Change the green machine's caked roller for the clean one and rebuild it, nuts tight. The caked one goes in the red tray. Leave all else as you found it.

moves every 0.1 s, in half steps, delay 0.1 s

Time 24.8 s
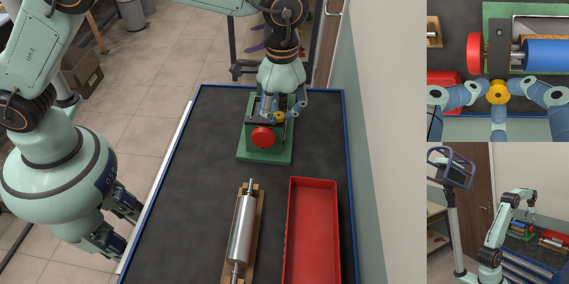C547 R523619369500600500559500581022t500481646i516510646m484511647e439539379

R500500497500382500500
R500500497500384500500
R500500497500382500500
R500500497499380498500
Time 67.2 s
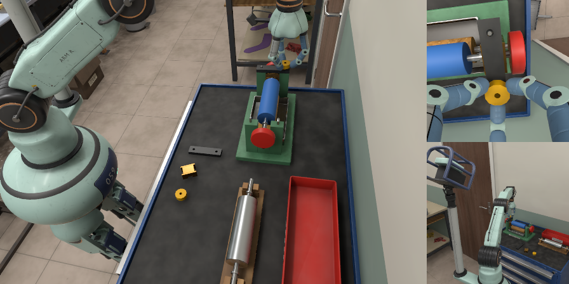C547 R536620420500600500560500580022t500481646i516509646m484510646e451556402

R500498497499382498500
R500498497499382498500
R500498497500382500500i487490493
R500498497500382500500
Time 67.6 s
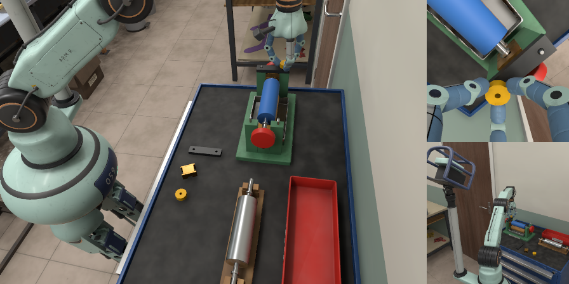C547 R535619420500600500485500599022t500481646i516510646m483510646e451556402

R502498499500382500500
R502498499499384498500
R502500499499384498500
R500498500500390500500
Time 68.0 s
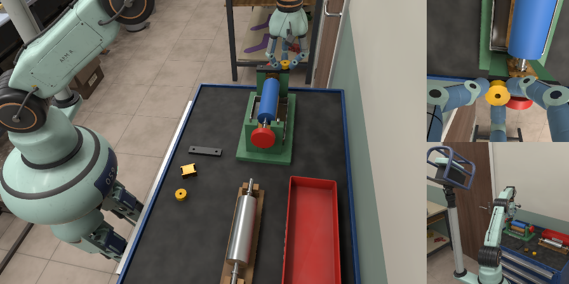C547 R535619420500600500414500551022t500481646i516509647m483510646e451556402

R500498500500432500500
R502500499500474500500
hold
hold
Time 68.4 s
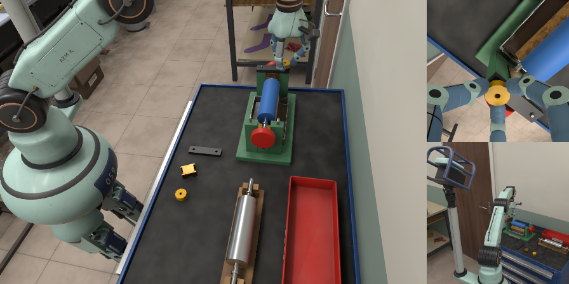C547 R535619420500600500400500501022t500481646i516509646m483510646e451556402

Rt500507497i490493495m511495495
R500498500500510500500t500502499i496498498m504498498
R500498500500552500500t500499500i501500500m499500500
R500500500500596500500t500497500i503502500m497501500
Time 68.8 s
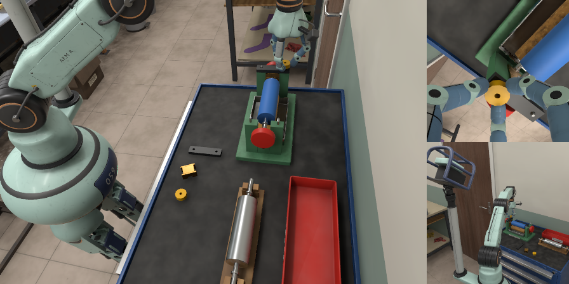C547 R535619420500600500400500509024t500480646i516509647m483511646e451557402

R500500500500614500500t500496500i503502500m496501500
R500500500500616500500
R500500500500620500500t500499500i503502500
R500500500500618500500t500499500m499501500
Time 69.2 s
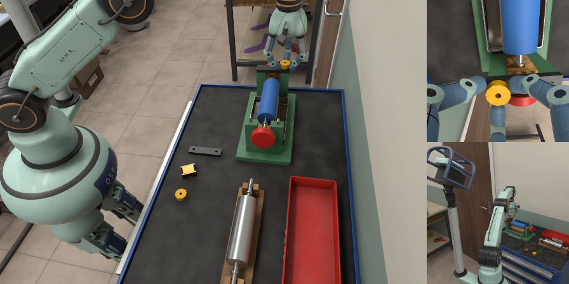C547 R536619420500600500441500581031t500476646i520511647m479512646e451556402

R500500500500618500500
R500500500500618500500
R500500500500620500500
R500500500500618500500
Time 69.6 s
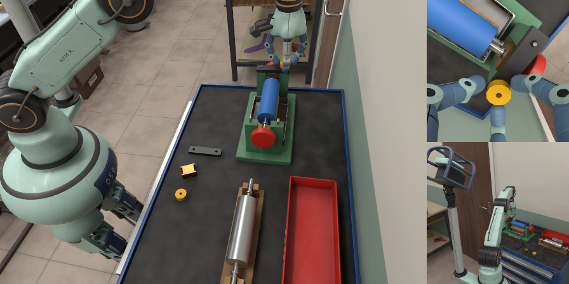C547 R536619420500600500537500593034t500476646i522512647m479513647e451556402

R500500500500618500500
R500500500500618500500
R500500500501618502500
R500500500501618502500
